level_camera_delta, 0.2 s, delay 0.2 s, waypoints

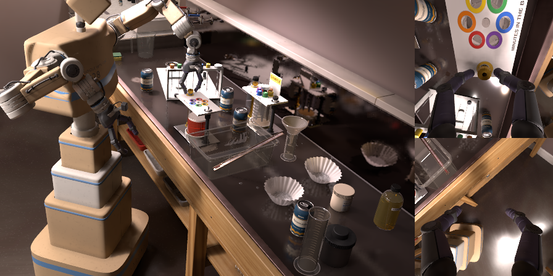R -212 811 1340, 57 82 2, -23 18 -95, 84, tips 0 -51 146, 0 50 146. L -17 861 1905, 0 100 1, -85 0 -53, 36, tips 0 27 146, 0 -26 147. Base. Camera 1059, 3 50 86, 100 -7 0

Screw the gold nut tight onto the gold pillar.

R500500500499500500501t500500500i500500500 L500501499500457499501t500500500i500499500 B500500500
